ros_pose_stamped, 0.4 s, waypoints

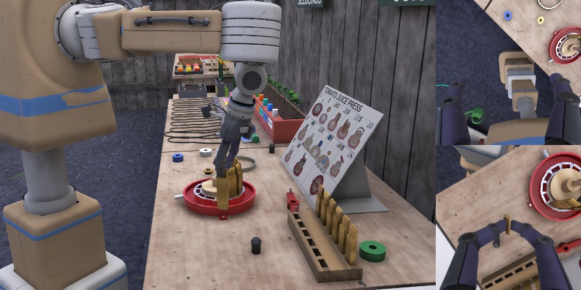R 240 -378 175, -6 29 -95, 97 24 1, 0, tips 0 -9 145, 0 8 146. L 396 104 421, 0 0 -100, 0 -100 0, 126, tips 0 75 146, 0 -74 147. Base. Camera -453 -960 533, 72 62 -31, 65 -76 -2
right_pose: {position: {x: 0.2398, y: -0.3780, z: 0.1746}, orientation: {x: -0.609, y: -0.779, z: -0.098, w: 0.115}}
right_gripper: {position: 0.0003}
right_thumb: {thumb_x: 0.0000, thumb_y: -0.0090, thumb_z: 0.1448}
right_index: {index_x: 0.0000, index_y: 0.0079, index_z: 0.1458}
left_pose: {position: {x: 0.3963, y: 0.1036, z: 0.4215}, orientation: {x: -1.000, y: 0.000, z: 0.001, w: 0.001}}
left_gripper: {position: 0.1261}
left_thumb: {thumb_x: 0.0000, thumb_y: 0.0746, thumb_z: 0.1460}
left_index: {index_x: 0.0000, index_y: -0.0740, index_z: 0.1466}
base: {forward: 0.0000, left: 0.0000, turn_left: 0.000}

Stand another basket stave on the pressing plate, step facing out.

right_pose: {position: {x: 0.2923, y: -0.2999, z: 0.1749}, orientation: {x: -0.460, y: -0.874, z: -0.081, w: 0.133}}
right_gripper: {position: 0.0000}
right_thumb: {thumb_x: 0.0000, thumb_y: 0.0097, thumb_z: 0.1347}
right_index: {index_x: 0.0000, index_y: -0.0203, index_z: 0.1286}
left_pose: {position: {x: 0.3965, y: 0.1037, z: 0.4214}, orientation: {x: -1.000, y: 0.000, z: 0.001, w: 0.001}}
